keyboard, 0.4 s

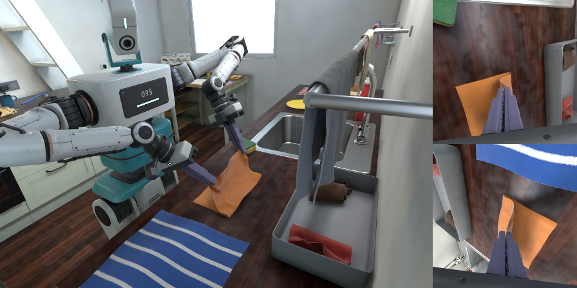R -43 435 639, 64 73 23, -73 51 45, 2. L 69 435 823, 37 86 -35, 74 -50 -45, 2. Base. Camera 1444, -3 44 90, 100 6 0

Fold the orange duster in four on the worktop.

R> a21 f20 w12 L> a21 f20 w12 x2
